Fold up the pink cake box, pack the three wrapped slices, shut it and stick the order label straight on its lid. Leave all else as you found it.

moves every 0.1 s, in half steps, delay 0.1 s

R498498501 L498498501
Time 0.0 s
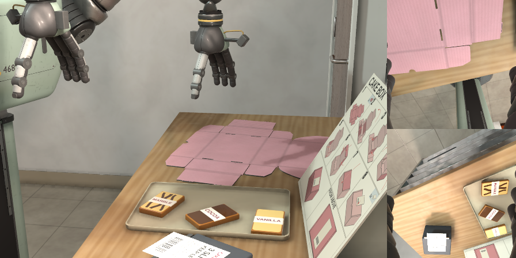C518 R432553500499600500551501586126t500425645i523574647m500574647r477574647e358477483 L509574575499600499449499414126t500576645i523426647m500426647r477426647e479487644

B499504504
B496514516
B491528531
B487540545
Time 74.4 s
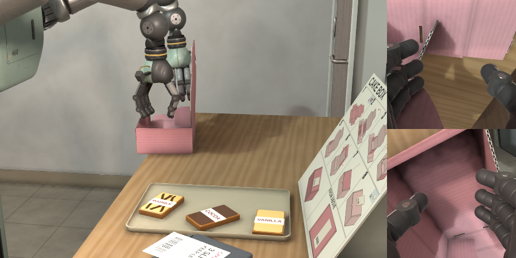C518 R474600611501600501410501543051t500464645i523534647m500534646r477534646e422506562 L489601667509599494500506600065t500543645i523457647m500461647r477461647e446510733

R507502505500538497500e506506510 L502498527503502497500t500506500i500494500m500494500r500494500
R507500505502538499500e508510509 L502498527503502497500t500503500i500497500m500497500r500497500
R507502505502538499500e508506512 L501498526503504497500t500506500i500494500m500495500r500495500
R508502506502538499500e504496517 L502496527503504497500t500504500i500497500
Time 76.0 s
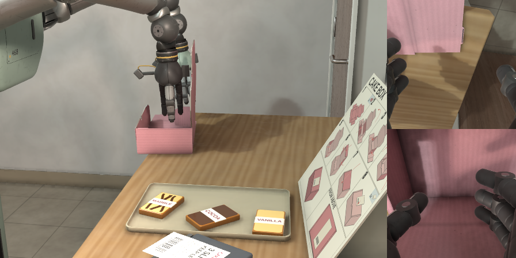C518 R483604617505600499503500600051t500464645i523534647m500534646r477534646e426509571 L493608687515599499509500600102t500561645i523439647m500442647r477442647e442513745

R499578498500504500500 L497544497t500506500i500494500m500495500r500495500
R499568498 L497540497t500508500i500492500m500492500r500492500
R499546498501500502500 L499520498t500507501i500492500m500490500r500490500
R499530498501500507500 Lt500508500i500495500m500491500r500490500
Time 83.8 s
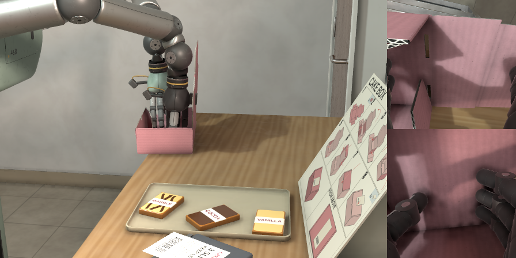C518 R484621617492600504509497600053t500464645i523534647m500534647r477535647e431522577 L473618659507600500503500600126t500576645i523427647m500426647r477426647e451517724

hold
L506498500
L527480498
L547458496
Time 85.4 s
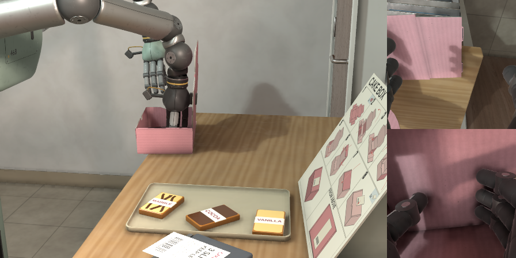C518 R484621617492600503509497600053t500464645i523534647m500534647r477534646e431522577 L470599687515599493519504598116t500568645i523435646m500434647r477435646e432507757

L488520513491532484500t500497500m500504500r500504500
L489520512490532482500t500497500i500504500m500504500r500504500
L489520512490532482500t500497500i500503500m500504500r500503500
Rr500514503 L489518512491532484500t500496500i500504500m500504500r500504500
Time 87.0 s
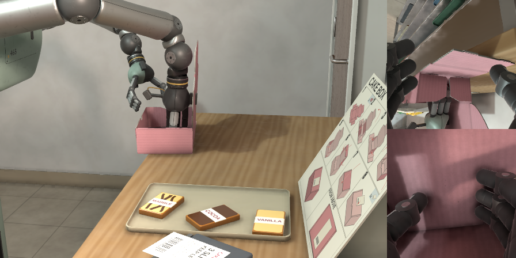C518 R484621617492600503509497600053t500464645i523534647m500534647r477534646e432522577 L460615698531574440592494539080t500552645i523454646m500454646r477454646e387544793

L491520511490532482500t500496500i500504500m500504500r500504500e487498506
Rr500515502 L492518509491530484500t500496500
L494510505495518491500t500496500
Lt500496500
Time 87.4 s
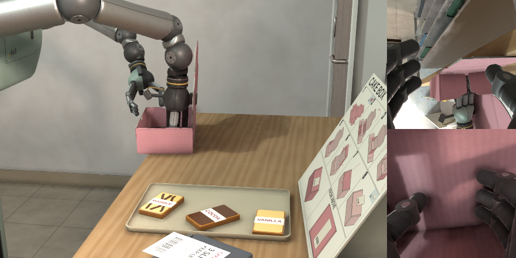C518 R484621617492600503509497600053t500464645i523534647m500534647r477534646e432522577 L458619700524565428597483517071t500547645i523458646m500458646r477458646e383544793

L500500500500500500500t500498500i500501500m500502500r500501500
Rr500514503 Lt500494500i500504500m500504500r500504500
L502508496t500499500i500501500m500501500r500501500
L502542485t500499500i500499500m500499500r500499500
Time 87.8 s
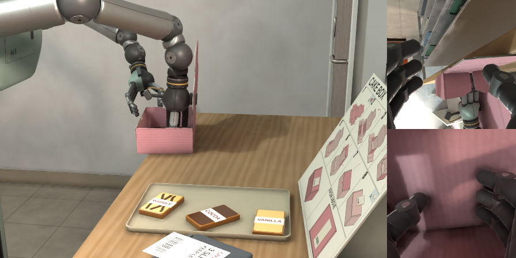C518 R484621617492600503509498600052t500464645i523534647m500534647r477535646e432522578 L458619701523564427597482515066t500544645i523460646m500460646r477460646e383545793

L502574469
Rr500514504 L502562456
L500530452
L497500457e523504490
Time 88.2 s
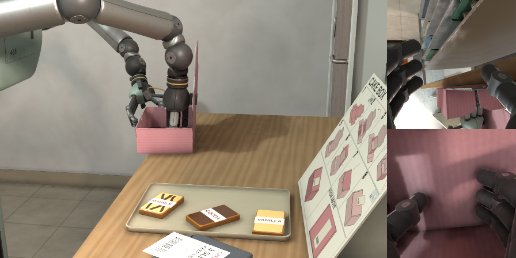C518 R484621617492600503509498600052t500464645i523534647m500534647r477535646e432522578 L458630695523564427597482515065t500542645i523459646m500460646r477459646e393544791

L498480467e509504495
L501460480503506500500
L505446490506512500500
L509436492510518502500
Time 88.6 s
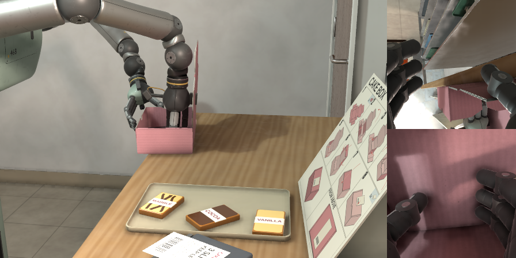C518 R484621617492600503509497600052t500464645i523534647m500534647r477534646e432522577 L458627688522565427597482513065t500542645i523459646m500460646r477459646e397544790

L509434486513520502500
L509434474513512497500
L508440464512504492500
L510452454514498485500
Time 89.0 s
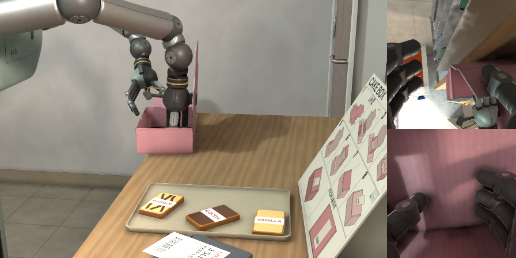C518 R484621617492600503509497600052t500464645i523534647m500534647r477534646e432522577 L459613685514570430598481501065t500542645i523459646m500460646r477459646e400541788

L512466447516496478500
Rr500515503 L512478444516494473500t500501500
L512488444516492470500
L508500445518490469500
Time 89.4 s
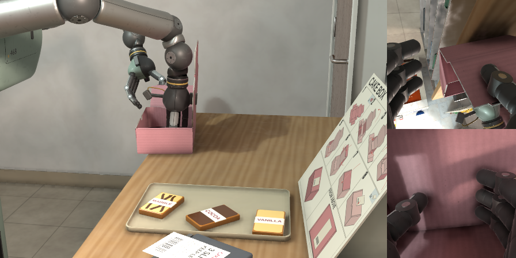C518 R484621617492600503509497600052t500464645i523534647m500534647r477534646e432522577 L462605675527574439594467501065t500542645i523459646m500460646r477459646e410537784

L504508449518486471500e578484443
L504504456520484480500e592464420
L508498461523484490500e604446391
L518494466528488499500
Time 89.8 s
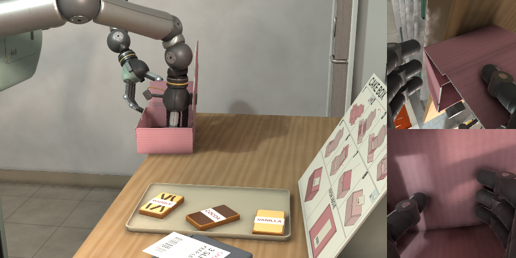C518 R484621617492600503509497600052t500464645i523534647m500534647r477534646e431522577 L463606665547575453586449504066t500543645i523459646m500460646r477459646e427533771

Rr500516503 L523494472529494506500
L527496482530502511500
L528500486529510512500
L518500493518510508500
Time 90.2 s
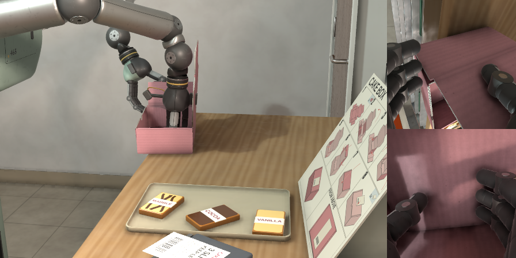C518 R484621617492600503509497600052t500464645i523534647m500534647r477535646e432522577 L468605659546584471587451496066t500543645i523459646m500460646r477459646e442521749

Rr500515504
Rr500514504 L504502502t500500501
Lr500503500
L504502499503502500500
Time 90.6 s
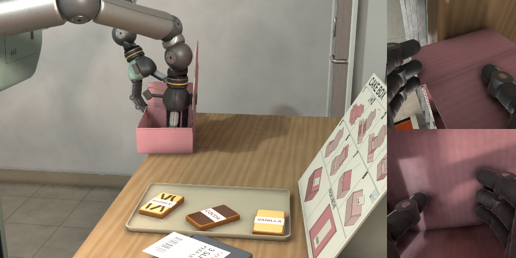C518 R484621617492600503509497600052t500464645i523534647m500534647r477535647e431522577 L469605658542587475588455489066t500543645i523459646m500460646r477457646e444519745

Rr500515503 L505506490508514501500r500504500
L508508482514526501500r500505501
L509508479518528508500r500505501
L510508478522524516500
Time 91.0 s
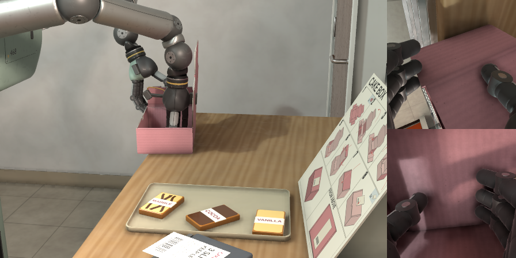C518 R484621617492600503509497600052t500464645i523534647m500534647r477534647e432522577 L470605657540589476587455478066t500543645i523459646m500460646r477457646e445518743

L511510480525518523500r500506500
Rr500516502 L510512484525514526500
L508512485521518524500t500500499r500508500
R494526500 L507512483517524522500e510486444
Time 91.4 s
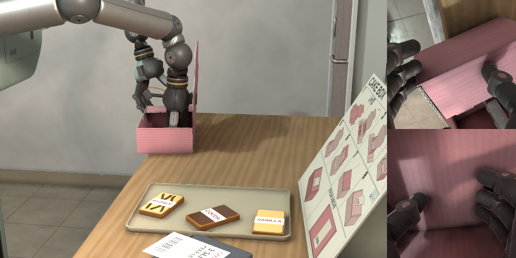C518 R484621617492600503509497600052t500464645i523534647m500534647r477534647e432522577 L471606654524596487587473459066t500543645i523459646m500460646r477456647e448516732

L505516485516528521500i500501500m500501500r500504500e505478442
L505516488514532519500t500495500i500503500m500503500r500503500e504480446
Rr500514503 L504518489512532516500t500489500i500505500m500505500r500505500e505492454
L502520490509530513500t500483498i500508499m500509499r500509499e506502461
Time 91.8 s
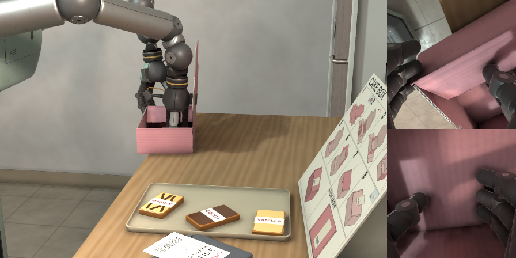C518 R484621617492600503509497600052t500464645i523534647m500534647r477535646e432522577 L472609650507600495579491439067t500544645i523460646m500460646r477456647e449511720

Rr500513503 L498520494504530507500t500474494i500512498m500515498r500515498e503502479
L496516498501528502500t500471492i500514498m500518498r500518498e502502496
Rr500513503 L496514501499526498500t500481495i500508499m500514499r500514499
L498514501496526498500t500487497i500510499m500519498r500517498
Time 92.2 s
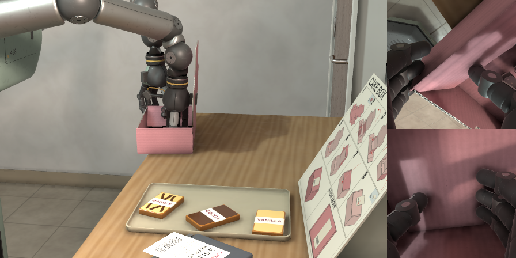C518 R484621617492600503509497600052t500464645i523534647m500534647r477535646e432522577 L470611649501600498564498423042t500524642i523472645m500464646r477462646e450511715

Rr500513503 L498516501496526498500t500500501i500504500m500513499r500511499
L498516501496528498500t500504502i500500501m500508500r500506500
Rr500512503 L500518500496528498500t500502501i500497501m500501500r500499501
L500520500497530497500t500498499i500499500m500499500r500497501
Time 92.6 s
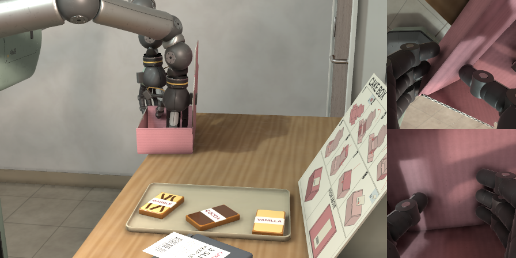C518 R484621617492600503509497600052t500464645i523534647m500534647r477535646e432522578 L469612649502600496547496412031t500518641i523479645m500470646r477470645e450511717

L501522502499534498500t500497499i500499500m500499500
L503522503500538500500t500507504i500497502
L505522506500538500500t500503503i500501501m500504500r500505500
L504522505501538502500t500494500i500506499m500508499r500511499
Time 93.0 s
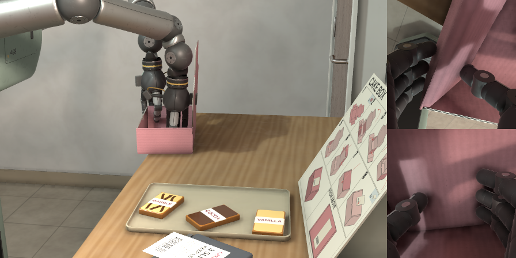C518 R484621617492600504509497600052t500464645i523534647m500534647r477535646e432522577 L468615649502600495524494403034t500519641i523475646m500468646r477464646e450512718

L504520505504534502500t500479492i500513497m500513498r500514498
Rr500512503 L504516505506526500500t500471486i500518495m500516496r500515497
L503510503504516502500t500476487i500518494
Rr500512503 L504508505t500477488i500523493m500516496r500513497
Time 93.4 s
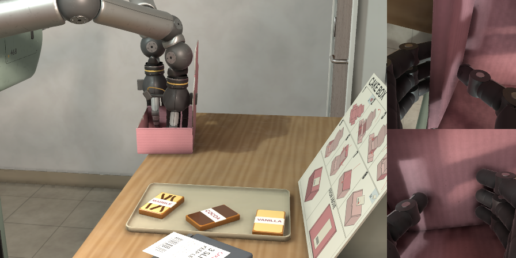C518 R484621617492600503509497600052t500464645i523534647m500534647r477535646e432522577 L469619650500600497500497400020t500513641i523477646m500476645r477475645e450512715

L505508506503502500500i500524492e499496493
L504506507r500512497
Lt500479489i500522493m500515496r500511498
L504502499500502500500t500484492i500521493m500513496r500510498
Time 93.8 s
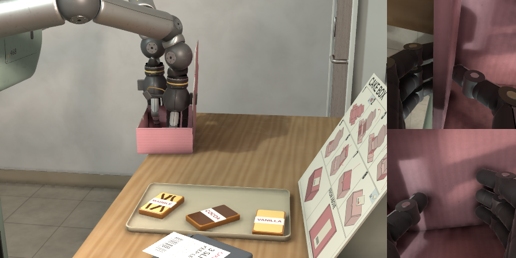C518 R484621617492600503509497600052t500464645i523534647m500534647r477535646e432522577 L469619652500600500498500400004t500505638i523484644m500483644r477482644e450511714

L504500502t500483491
L504500505t500482490i500521492
Lt500481489i500521492m500513496r500510497
hold
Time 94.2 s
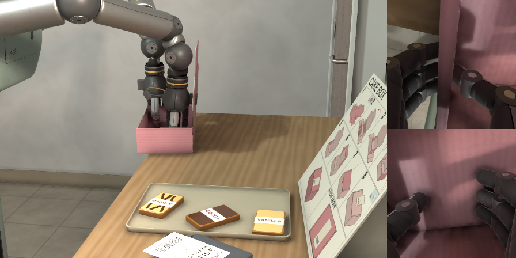C518 R484621617492600503509497600052t500464645i523534647m500534647r477535646e432522577 L469619652500600500498500400004t500505639i523485645m500484644r477484645e450511714

Rr500511503 Lt500479488i500521492m500513495
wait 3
L504508502i500522491m500514495r500510496
L504514502
L504520502
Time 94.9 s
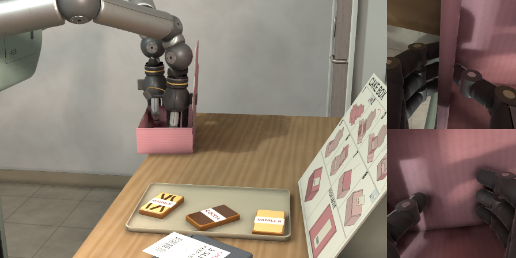C518 R484621617492600503509497600052t500464645i523534647m500534647r477535646e432522577 L469619652500600500497500400003t500505640i523485646m500484645r477484645e450510714

Rr500510503 L504522502
L503518503t500479487i500519493m500513495r500512496
R494518500494498505500 L503512503
R493486498493496498500 L503510503
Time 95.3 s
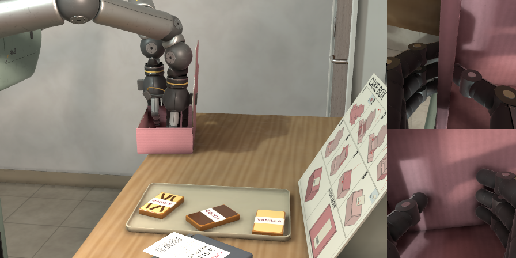C518 R484621617492600503509497600052t500464645i523534647m500534647r477535646e432522578 L469619652501600500498500400003t500505640i523485646m500484645r477484645e450511714

R493446495494494490500r500510503e484450485
R495412497496494483500r500504501
R491402492496494480500r500493498 L497508503i500517493r500514494
R487416479497494484500r500491497
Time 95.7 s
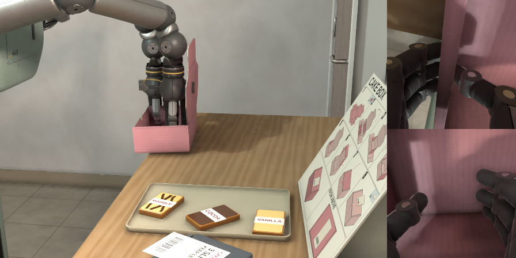C518 R484611617501600501506499600052t500464645i523534647m500534647r477544650e428513573 L470619652501600500497500400003t500505640i523486646m500484645r477483645e450510714

R486434462498496489500r500492498
R476458439r500496499
R471478427
R479492449500500500500
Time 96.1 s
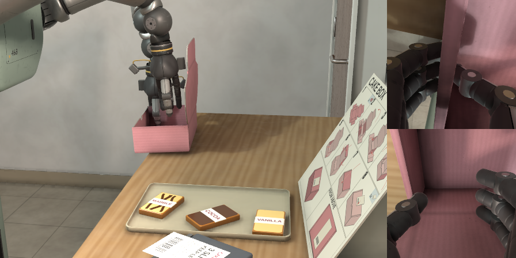C518 R481596608510599499503500600052t500464645i523534647m500534647r477535647e421504561 L470619652501600500497500400003t500505640i523486646m500484645r477483645e450511714

hold
L497508503500500503500
hold
hold
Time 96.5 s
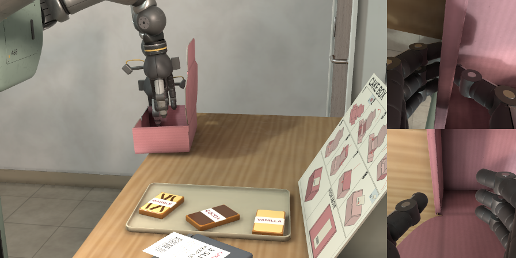C518 R479595602511599500503500600052t500464645i523534647m500534647r477534647e418503555 L470619652501600500497500400003t500505640i523486646m500484645r477483645e450510714

hold
R496498498
hold
hold
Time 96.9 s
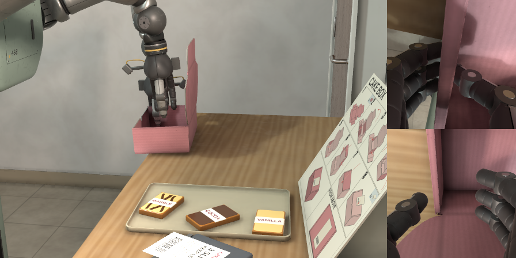C518 R478595602510599499503500600052t500464645i523534647m500534647r477534647e418503555 L470619652501600500497500400003t500505640i523486646m500484645r477483645e450510714

hold
R502500469500504500500e492498488 L508508472498504501500
R506500439500508500500e485500473 L520508443498508501500
R508500427502510499500e482502468 L524508426500510503500
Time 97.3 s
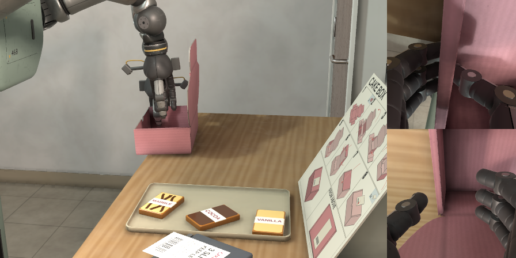C518 R479595598510599499505501600052t500464645i523534647m500534647r477534647e417503554 L472619648501600500495500400003t500505640i523486646m500484645r477483645e450511712

R509500426500510500500e484506469 L524508426500510503500
R508498430500508500500e486508472 L523506429498508501500
R506498431500510500500e486508472 L523504432498508501500
R508496432500510500500e487506476 L529506427497510500500
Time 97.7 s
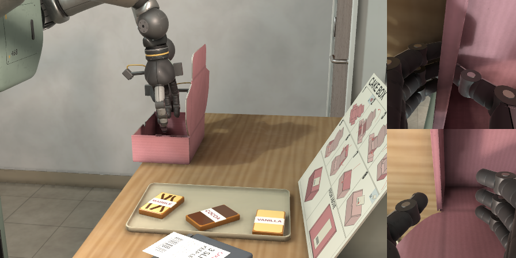C518 R481595582510599499512500599052t500464645i523534647m500534647r477534647e413503547 L477619633500600501488501401003t500505640i523485646m500484645r477482645e450513696

R510500433500510500500e490506482 L526508432498510501500
R504500459 L513506460i500519493r500513496
R499498490 L501504489
hold
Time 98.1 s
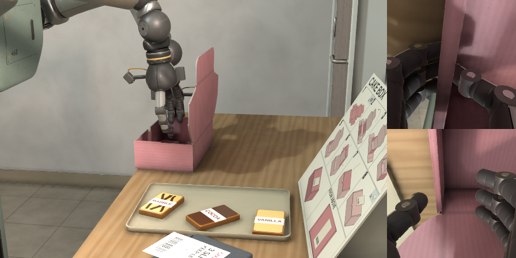C518 R482595570510599499517499598052t500464645i523534647m500534647r477534647e409504542 L482619621500600501483501401003t500505640i523485646m500484645r477482645e448516682

L497506503497502500500
hold
hold
L498506504498502501500
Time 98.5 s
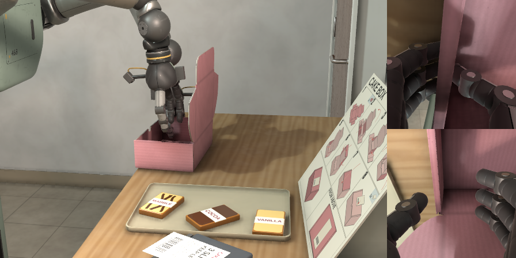C518 R482595570510599498517500598052t500464645i523534647m500534647r477534647e409504542 L482619622501600501482501402003t500505640i523485646m500484645r477483645e448516682

R498498501 L500506506498504501500t500481488i500518493m500513495
L502506506498504501500t500483490i500516493m500511496r500511496
L504506507498504501500t500488493i500512495m500508497r500508497
L502506509498506501500t500496498i500504499m500503499r500503499
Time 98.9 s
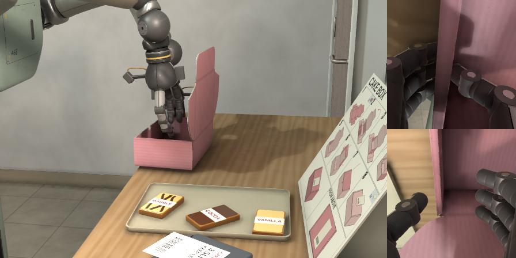C518 R482595570510599498517500598052t500464645i523534647m500534647r477534647e409504542 L482619622500600500480500402004t500505640i523485646m500484645r477483645e448516682

L502502509t500500499i500500501m500499500r500499500
L504486507500504500500t500500499i500499500
L502464506t500499500
L501446504
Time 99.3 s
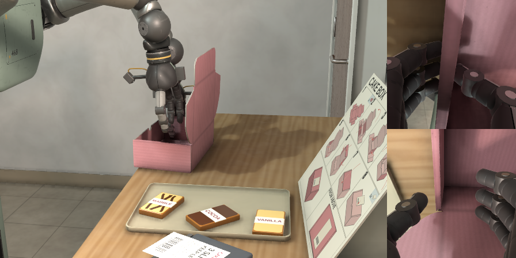C518 R483595570510599498517500598052t500464645i523534647m500534647r477534647e409504542 L483618622500600500477501403007t500508640i523484647m500482645r477482645e448515682

L500440503t500500499i500499500m500498500r500498500
L500442500t500506500i500494500m500494500r500494500
L502446496t500507502i500498500m500497501r500497501
L504466478t500511503i500496500m500496501r500495501
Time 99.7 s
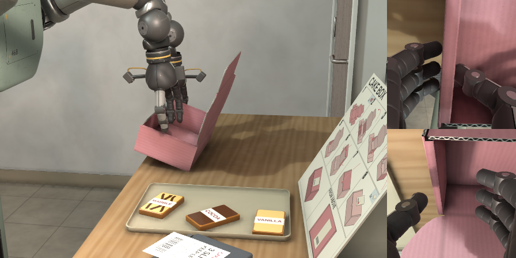C518 R482595570510599498517500598052t500464645i523534647m500534647r477534647e409504542 L484605622500600500477500403013t500510641i523480647m500479645r477478645e445508683

L504488459t500512503i500496500m500495501r500495501
L499506469t500510502m500496500r500497500
L499516490t500507502m500498500r500499500
L500520503m500501500r500501500
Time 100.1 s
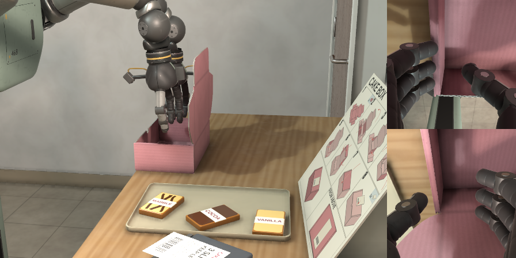C518 R482595570510599499517500598052t500464645i523534647m500534647r477534647e409504542 L485603616500600501477501403029t500522644i523476646m500475646r477474646e443508676

L497522505t500503500r500502500
L497522503498500501500t500502500
hold
Li500496504
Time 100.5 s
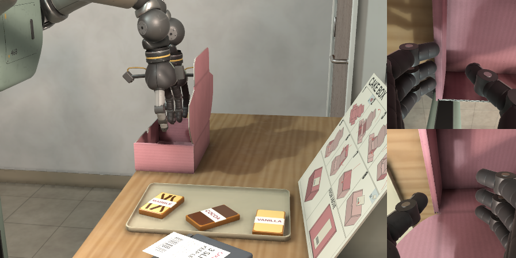C518 R482595571510599498517500598052t500464645i523534647m500534647r477534647e409504542 L485605616502600501478501403031t500525644i523479644m500476646r477476646e443509676

hold
Li500496505
L497520500i500495505
L497524500i500495506m500501501r500501501
Li500494506
